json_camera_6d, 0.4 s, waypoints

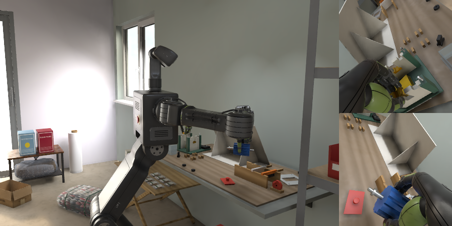R 348 176 1418, 0 99 15, 32 -15 94, 53, tips 15 14 124, 24 81 125, 6 82 125, -10 43 56, -22 42 51. L 110 140 2108, 1 98 20, -65 -14 74, 15, tips 15 -31 125, 21 -60 126, 4 -61 125, -12 -55 122, -28 -56 109. Base. Camera 571, 0 -99 -14
{"right": {"position": [0.348, 0.176, 1.418], "rotation": [-0.948, -0.047, 0.316, 0.319, -0.145, 0.936], "gripper": 0.053, "thumb": [0.015, 0.014, 0.124], "index": [0.024, 0.081, 0.125], "middle": [0.006, 0.082, 0.125], "ring": [-0.010, 0.043, 0.056], "little": [-0.022, 0.042, 0.051]}, "left": {"position": [0.110, 0.140, 2.108], "rotation": [-0.758, 0.141, -0.637, -0.653, -0.143, 0.744], "gripper": 0.015, "thumb": [0.015, -0.031, 0.125], "index": [0.021, -0.060, 0.126], "middle": [0.004, -0.061, 0.125], "ring": [-0.012, -0.055, 0.122], "little": [-0.028, -0.056, 0.109]}, "base": [0.000, 0.000, 0.000]}

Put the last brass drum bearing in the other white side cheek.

{"right": {"position": [0.348, 0.175, 1.418], "rotation": [-0.948, -0.046, 0.316, 0.319, -0.145, 0.936], "gripper": 0.038, "thumb": [0.019, 0.057, 0.110], "index": [0.022, 0.059, 0.121], "middle": [0.005, 0.058, 0.119], "ring": [-0.011, 0.043, 0.056], "little": [-0.022, 0.042, 0.051]}, "left": {"position": [0.111, 0.144, 2.107], "rotation": [-0.759, 0.155, -0.633, -0.651, -0.192, 0.734], "gripper": 0.011, "thumb": [0.015, -0.034, 0.124], "index": [0.021, -0.058, 0.125], "middle": [0.004, -0.060, 0.125], "ring": [-0.012, -0.055, 0.122], "little": [-0.028, -0.056, 0.109]}, "base": [0.000, 0.000, 0.000]}
